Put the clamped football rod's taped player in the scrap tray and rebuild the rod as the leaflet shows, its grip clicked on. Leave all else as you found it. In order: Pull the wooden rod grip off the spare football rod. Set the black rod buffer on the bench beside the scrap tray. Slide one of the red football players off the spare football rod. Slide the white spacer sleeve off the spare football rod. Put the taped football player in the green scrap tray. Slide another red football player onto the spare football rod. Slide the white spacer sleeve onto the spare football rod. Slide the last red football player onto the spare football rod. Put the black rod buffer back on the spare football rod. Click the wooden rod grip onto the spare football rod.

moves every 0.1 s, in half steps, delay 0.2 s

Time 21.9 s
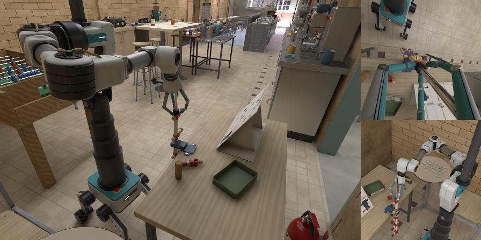C530 R498616465510594534570469565031t500478699i519511699m482511699e437543366

Rt500511496i485491494m516491494
Rt500515495i481489492m520489492
hold
Rm518490493
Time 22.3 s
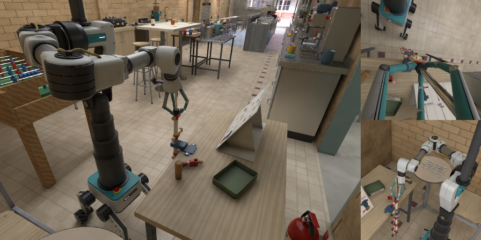C530 R498616464510594534570469565025t500480698i517509698m484509699e437543366

Ri482491494
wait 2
R500476502
R500450502
R500416502e498448498
R500390504e498432500
R500370504i481492493
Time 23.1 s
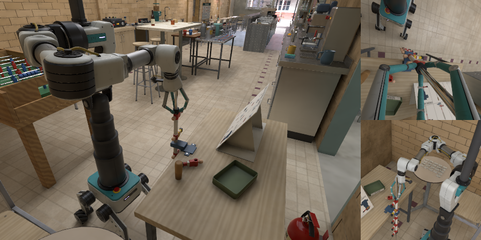C530 R498614464510594534570469565025t500481698i516509698m484509699e437541366

R500358504
R500352504
R500350504
R500350504e490418510
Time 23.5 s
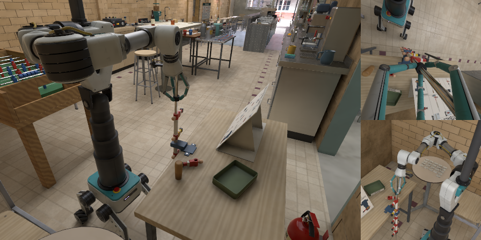C530 R498596464510594534570469565024t500481698i516509699m484508698e437530366

R500352504
R498356504
R498366504t500512497i480492493m519491493
R500388504
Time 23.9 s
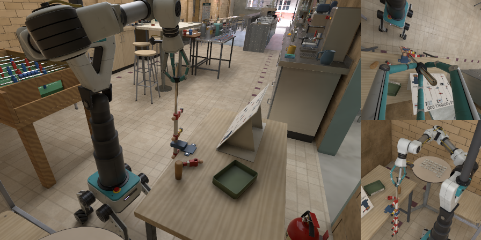C530 R498573464510594534570469565024t500481698i517509699m484508698e436518367

R498416504
R498448506
hold
Rt500511497m520492493
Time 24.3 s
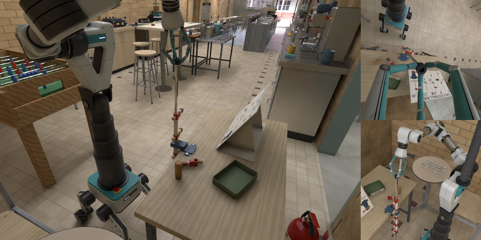C530 R498555464510594534570469565024t500482698i516509699m484508698e435509370

hold
hold
hold
hold
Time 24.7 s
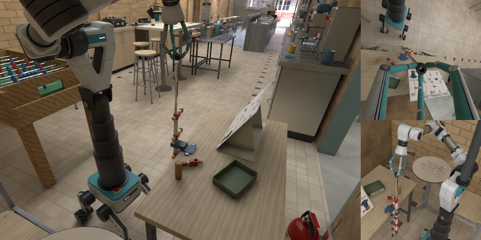C530 R497552464510594534570469565024t500482698i516509699m484509699e435507371

hold
R500500504
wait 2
R508498482i480492493m521492493
R517496456498500502500
R531494423
R540496397496500504500e474514474
R546504379e474518472
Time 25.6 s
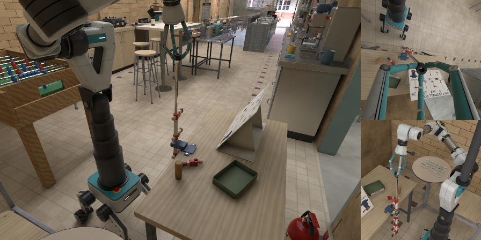C530 R498552462510594534570469565024t500482698i516510699m484509699e435508370

R548516373494500504500
R548538375494502504500
R546560383492500504500t500510497i479493492m521491492
R540586397
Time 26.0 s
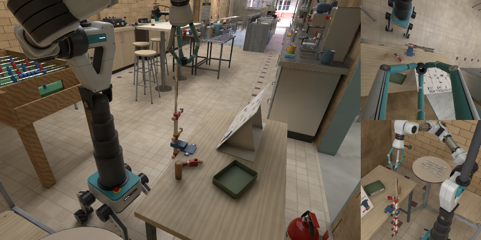C530 R505552444508594533570471565024t500482698i516510699m484510699e431511366

R533606415492500504500e492554480
R527622432
R523630444494500504500
R519636452494500502500
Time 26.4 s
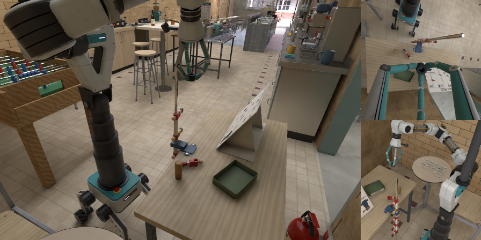C530 R512564427506595530571475566024t500482698i516510698m484509699e430518362

R519638454494500502500
R517638456494500502500e498564492
R517638456494500502500m522492492
R517638456494500504500
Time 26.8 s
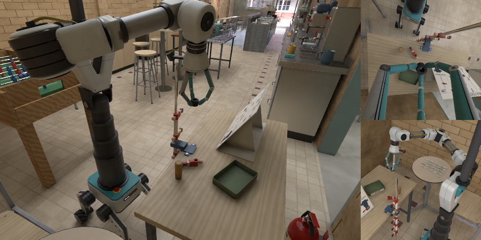C530 R515585418504596527571478567024t500482698i516510698m484509699e430529360

R517640456
R519640456494500502500
R517640458494500502500e508564508
R515640462494500502500e510562512
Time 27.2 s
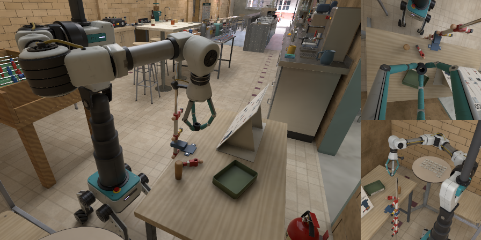C530 R518607410502597525572481567024t500482698i516510698m484510699e430539360

R513640468e514566516
R510642474e512570518
R506644482496500500500e512572522
R504638490e510570524
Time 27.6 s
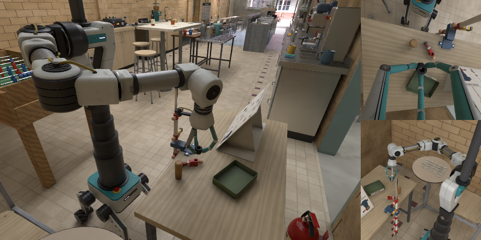C530 R521629404500597523572484568024t500482698i516510698m484510699e432549362

R502628496e510566526
R500604500t500509497i479492492m522493491e508554522
R498580502
R498558502
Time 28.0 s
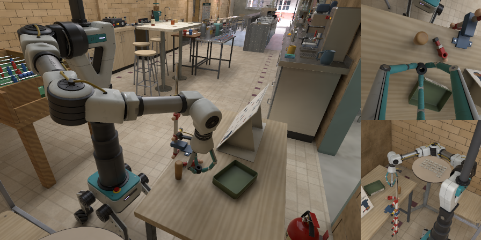C530 R522652401500598522572485568024t500482698i516510698m484510699e434560366

R500544502t500506498i484494494m517494494
R498528502t500502500i494498499m506498499
Rt500499500i501500500m499500500
Rt500499500i501501500
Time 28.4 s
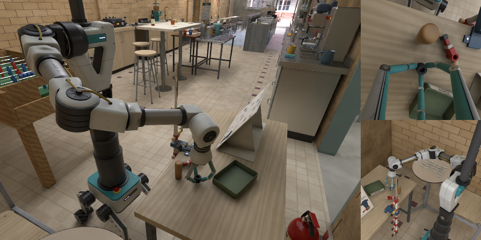C530 R521663401500598521572485568024t500483697i516510699m484510698e435565368

Rt500498500i501501500m499501500
Rt500498500i501501500m498501500
Rt500498500i501501500
Rt500499500
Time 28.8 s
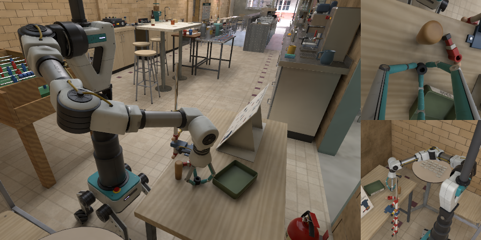C530 R521665401500598521572485568029t500481698i518511699m482511699e435567369

Rt500498500i502501500m498501500
Rt500497501i503501500m498501500
Rt500496501
Rt500497501m498501500
Rm499500501
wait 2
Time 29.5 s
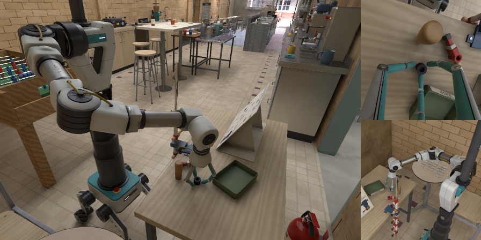C530 R521665401500598521572485568038t500475699i522513699m478513699e434567369

R500476504t500497501i503501501m498501500
R500450504
R498418508i502501500
R490398514502500500500e488450474
R473394532504502500500e477448466
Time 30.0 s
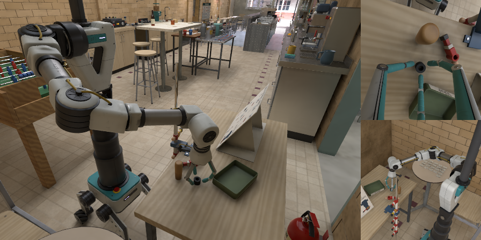C530 R522661401501598521572485568043t500472700i524514700m476514700e434565368

R457398551504500498500
R439410573506500496500
R429416587508500496500
R422418595508500496500
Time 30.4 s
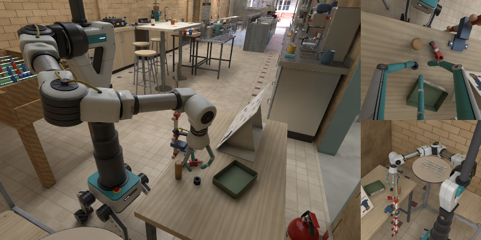C530 R518645406502597522572483567043t500472700i524514699m476514700e431558363

R420420597508500496500e457474469
R418422599508500496500e462472473
R418422599508500496500
R418422599510500496500
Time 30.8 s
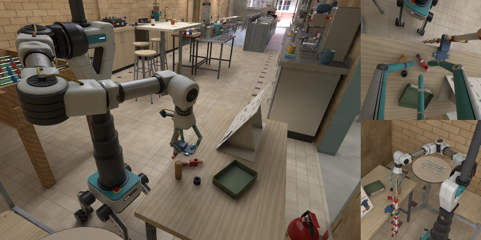C530 R506633420505596526571479567043t500472700i524514699m476514700e424554357

R418422599510500496500
R420424597508500496500
R424428595508500496500
R444440595508502496500
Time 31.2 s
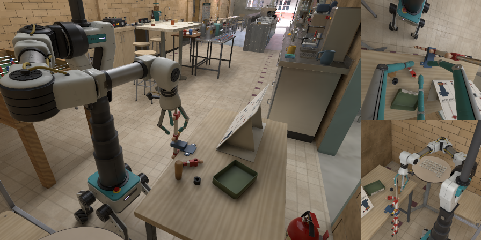C530 R494621436508595530571473565043t500472700i524514699m476514700e419550354

R470456598508506498500e532484517
R508480594506510502500e557494533
R538500591504512504500
R555514583504514506500
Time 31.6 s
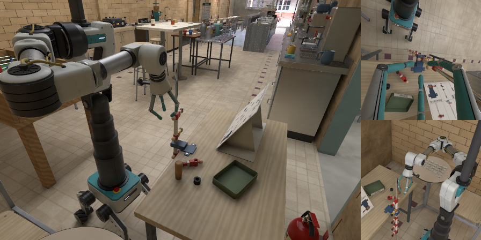C530 R486612450510594534572470563043t500472700i524514699m476514700e420547354

R559524573502514504500
R545536553502510504500
R529548534
R516548516500496498500
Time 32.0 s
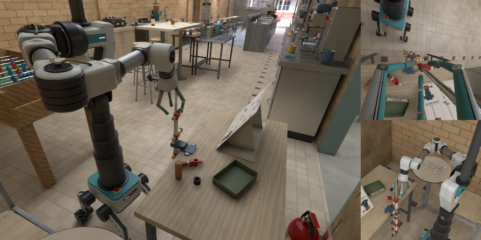C530 R494614463510593534577471557043t500472700i524514699m476514700e433548362

R506540506498486494500
R504528502498482492500
R500518502498482492500
hold
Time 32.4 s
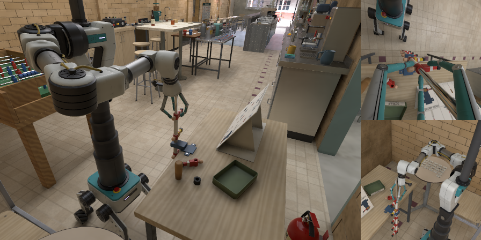C530 R497621465509593534575471559043t500472700i524514699m476514700e436553366

hold
hold
R500500502t500504500i498499501m503498500
Rt500509500i493496501m508496500
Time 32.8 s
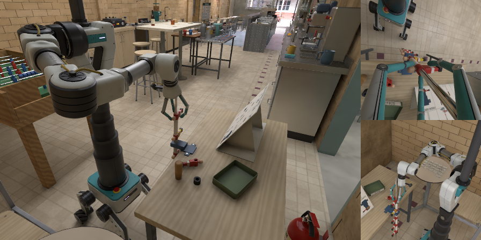C530 R497623465510593535570469564043t500472700i524514699m476514700e436554366

Rt500513500i490494500m511494500
Rt500507500i493496500m506497500
Rt500505498i493496497m506496498
Rt500508496i489495495m511493495
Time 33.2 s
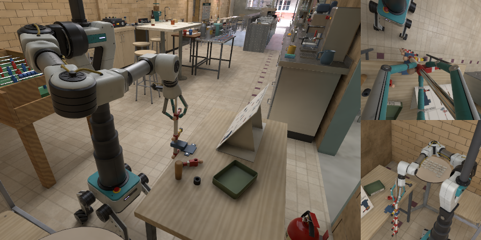C530 R497623465510593535570469564027t500481700i518510700m483510700e436554366

Rt500511496i486494495m515491494
Ri489497496m514491494
Rt500509497i490498497m514490494
Ri491500498
Rm513489494
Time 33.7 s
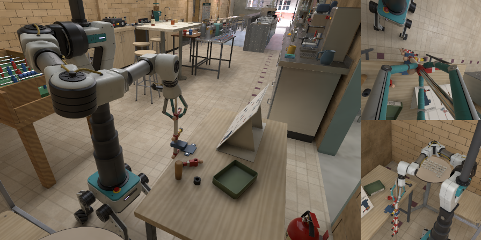C530 R497623465510593535570469564021t500483699i514506698m484510699e436554366

hold
hold
R500478502t500509497i489500497m514488494
R500454502t500511496i487499496m516486493
R500420502t500513496i485498496m518485492
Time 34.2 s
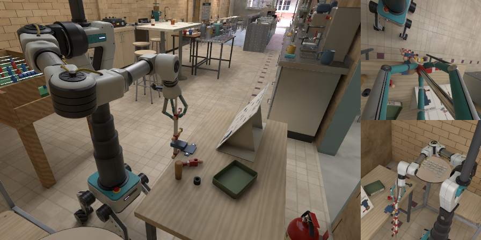C530 R497623465510593535570469564022t500483698i514506698m484510699e436554366

R500394502i484497495m520484491e504434494
R500376502t500513496i484498495
R500364502m518485492
R500360502
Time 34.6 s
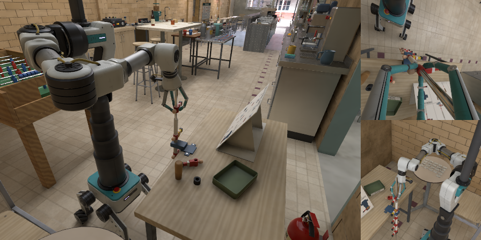C530 R497611465510593535570469564021t500484698i513506698m484510699e437549366

R500358502
R502356502
R502356502e502416508
R500356502i485499496m519483491
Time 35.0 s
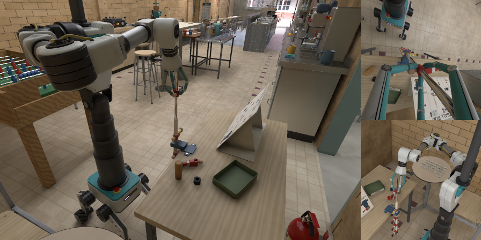C530 R497590465510593535570469564021t500484698i513506698m483510699e438536366

R500356502
R500362504
R500372502
R500394502
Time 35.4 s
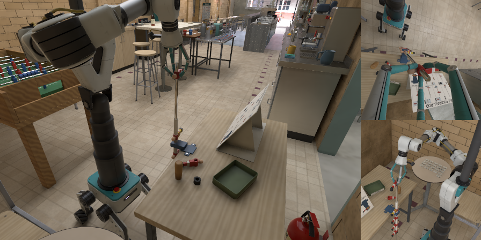C530 R497569465510593535570469564021t500484698i513507698m483509699e438524367

R500420502t499513496i486500496m519484491
R500452504
R500476504t499507498i496502499m515489494
Rt499506498
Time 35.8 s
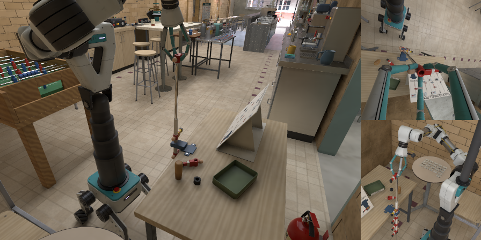C530 R497553465510593535570469564021t500485698i511508698m481509699e438514370

Rt499506498
Rt499506498m520487492
hold
R498498500
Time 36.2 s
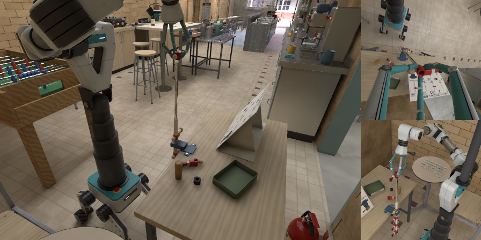C530 R497551465510593535570469564022t500485698i512509698m481509699e438513371

R496496482
R493496456e468502471
R489496422498500498500e449512453
R484496394e431516441
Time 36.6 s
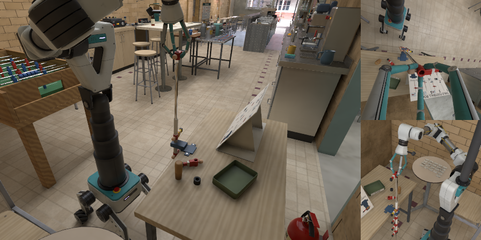C530 R497551464510593535570469564022t500484698i512509698m481509699e438513370

R480502376496500498500
R478510368496502498500
R478528370
R480546374496502498500
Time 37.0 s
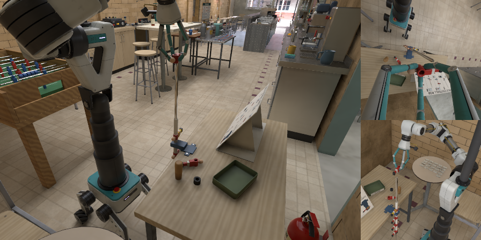C530 R495551447511593534570468564022t500484698i512509698m481509699e429515362

R482568384496500498500
R482588396496500498500
R485604412496500498500
R485616424496502498500t499507498i495500499m520487492e429566467
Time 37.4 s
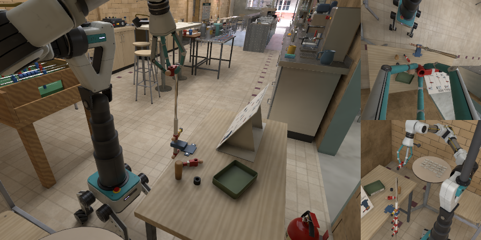C530 R492559427513594533570468564022t500484698i512509698m481509699e416522353

R487622434496502498500
R487626438496502498500
R487628440496500498500
R489628440496500498500
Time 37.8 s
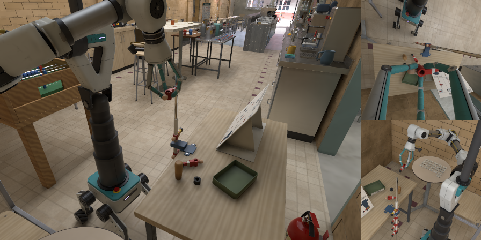C530 R490577414514594531570468564021t500484698i513508698m482510699e405533348

R489628440496502496500
R487626438496502496500
R487628440e442552493
R487626438496502498500
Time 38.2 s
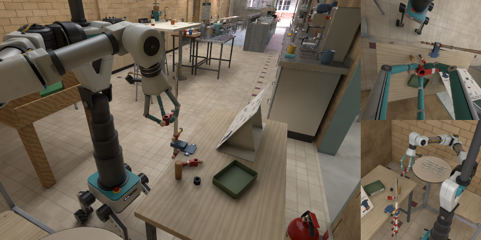C530 R488597404515594530570468564021t500484698i513508698m482510699e396544345

R489628438496502498500
R489628440
R489632448496500496500
R491634456
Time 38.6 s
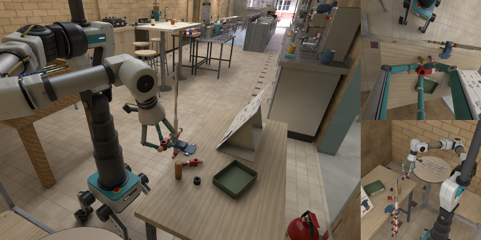C530 R487617394517594528570468564021t500484698i513508698m482510699e388552344

R493638468496500498500e482550510
R494638478t499507498m520488492e492550512
R496632490t499508497i492500498m522486490e498546512
R498622496t499510497i490499497m524485489
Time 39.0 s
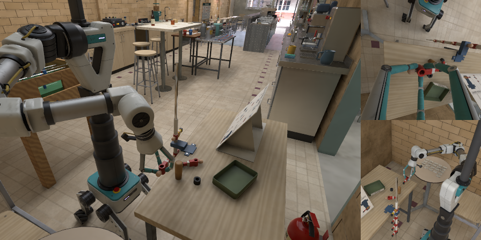C530 R485639386518595528570468564021t500484698i513508698m482510699e384560345

R498598500t499511496i487498496m524484489
R498574502t499509498i491500498m519487492
R500554502t499506499i494502499m515489494
R498542504t499504499i496501500m512491496
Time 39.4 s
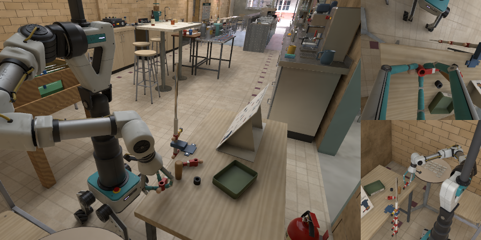C530 R485658385517595527570469564021t500485698i513508698m483510699e385567348

R500526502t500502499i498500500m504497499
Rt500500499i500500499m500501500
Rt500499500i501501500m499500500
Rt500498500i502501500m499500500
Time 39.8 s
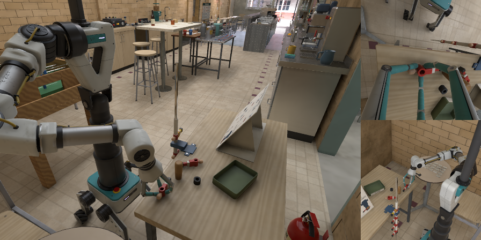C530 R485664385518595527570469564022t500484698i513508699m482511699e385571349

Rt500497500i502502500m499500499
Rt500494500i505503500m497502499
Rt500494501i506504501m496502500
Rt500495501m497501501
